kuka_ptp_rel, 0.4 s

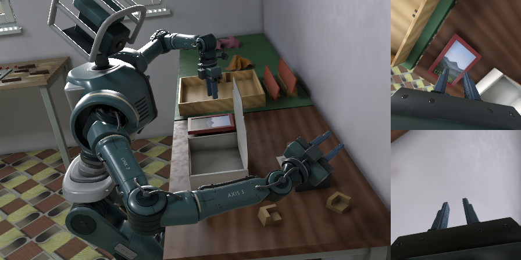R joints 54 65 -61 86 24 21 -96, 634 -309 226, 81 56 14, -55 65 52, 32. L joints 99 70 -89 125 -82 96 -99, 360 279 154, 1 0 -100, 42 -91 0, 32. Torso joints 311. Base. Camera 321 -1170 747, -3 89 -46, 99 -3 -12

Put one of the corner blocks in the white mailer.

R: PTP_REL {A1 9.89, A2 -8.33, A3 -14.75, A4 -7.88, A5 22.03, A6 -22.95, A7 24.09}
L: PTP_REL {A1 -0.04, A2 0.01, A3 -0.03, A4 0.01, A5 -0.05, A6 -0.04, A7 -0.01}
